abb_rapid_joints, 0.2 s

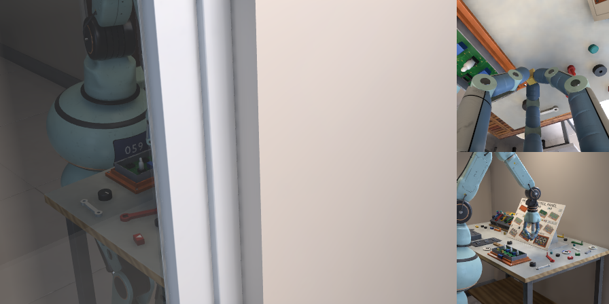R joints 16 14 123 4 36 42, 355 -108 109, -3 1 -100, 47 -88 -2, 9, tips 0 -14 147, 9 5 146, -11 7 147. Torso joints 251. Base. Camera 1690 -1063 905, -68 58 -44, 66 75 -4
MoveAbsJ [16.4,13.8,123.1,4.4,36.0,42.3], vmax, fine, tool0;
g_MoveTo 8.5;
Set_thumb [0.0,-13.5,146.8];
Set_index [8.6,5.0,146.2];
Set_middle [-11.5,6.8,147.5];
Set_torso [250.7];
Set_base [0.0,0.0,0.0];

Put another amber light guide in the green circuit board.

MoveAbsJ [16.3,14.1,122.7,4.3,36.1,42.4], vmax, fine, tool0;
g_MoveTo 0.0;
Set_thumb [0.0,-6.7,143.9];
Set_index [4.6,2.9,144.1];
Set_middle [-4.2,-0.9,143.2];
Set_base [-43.2,0.0,-0.1];
